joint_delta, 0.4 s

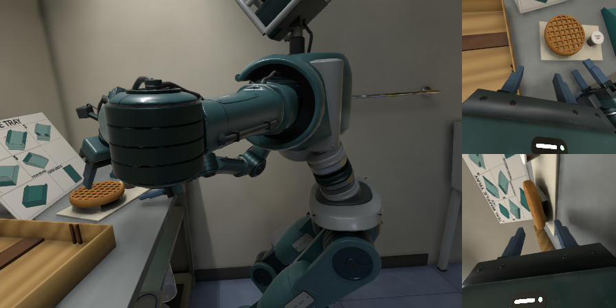R joints 31 2 -71 103 -33 -69 153, 466 127 861, 91 32 -25, -24 -7 -97, 60. L joints 94 82 -91 133 69 -61 41, 442 280 944, 60 -17 -79, -27 -96 0, 60. Torso joints 318. Base. Camera -39 760 1147, 31 -91 -26, -95 -31 -6

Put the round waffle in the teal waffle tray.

R502482545439509561485500 B500500500
